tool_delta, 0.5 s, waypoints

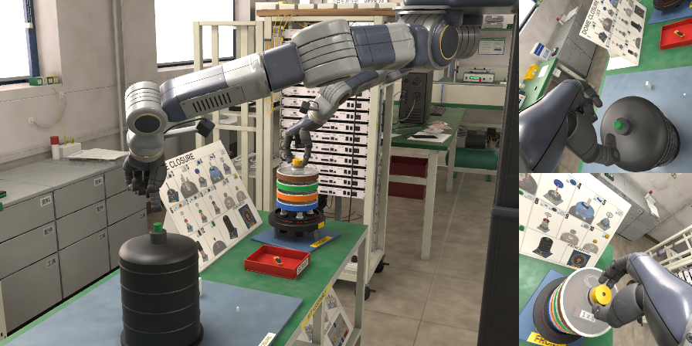R 114 366 1591, 1 100 0, -75 0 67, 33, tips 15 23 124, 24 72 126, 6 71 125, -10 40 64, -21 39 57. L -196 332 1019, 0 100 0, 24 0 -97, 30, tips 16 -16 107, 16 -78 107, 7 -44 74, -10 -40 66, -21 -39 59. Base. Camera 611, 0 25 97, 100 0 0

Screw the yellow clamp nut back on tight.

R499499502500500395499t500500500i500500500m500500500r500500500l500500502 L500500500500500501499t499500500i500500500m500500500r500501499l500500499 B500500500
